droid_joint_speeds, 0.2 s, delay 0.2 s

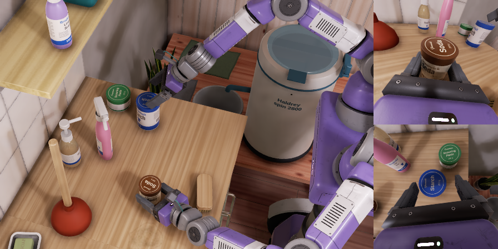R joints -7 58 -2 83 90 -13 77, 677 -77 138, 64 9 -77, 15 -99 0, 92. L joints 70 90 59 88 42 10 26, 605 235 54, 82 -51 -25, -53 -85 0, 62. Torso joints 378. Camera 384 1017 1358, 10 -63 -77, -97 -22 5

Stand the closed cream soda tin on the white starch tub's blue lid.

[0.42, -0.48, 0.24, 0.63, -0.89, -0.26, 0.81, 0.03, -0.09, 0.42, 0.63, 0.37, -0.18, -0.87, -0.09, 0.47, 0.000]
